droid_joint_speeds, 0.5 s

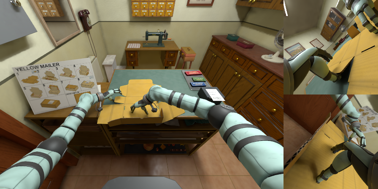R joints 67 28 -67 73 101 -60 -14, 510 13 17, 0 -4 -100, 18 98 -4, 81, tips 13 -11 103, 18 89 104, 3 88 105. L joints 40 25 -12 56 115 -54 -63, 637 173 32, 39 -47 -79, -51 61 -61, 53, tips 13 -7 104, 18 -72 106, 3 -72 105. Torso joints 293. Base. Head 0 40. Camera 116 0 565, 71 0 -70, 0 -100 0

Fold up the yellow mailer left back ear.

[-0.07, -0.10, 0.16, -0.27, 0.29, -0.13, -0.60, 0.00, 0.000, 0.000, 0.000, 0.000, 0.000, 0.000, 0.001, 0.002, 0.000, 0.00, 0.00, 0.00, -0.01, 0.00, 0.00, 0.00, 0.31, 0.000, 0.000, 0.000, 0.000, 0.000, 0.000, 0.000, 0.000, 0.000, 0.000, 0.000, 0.000, 0.000, 0.00, 0.00]
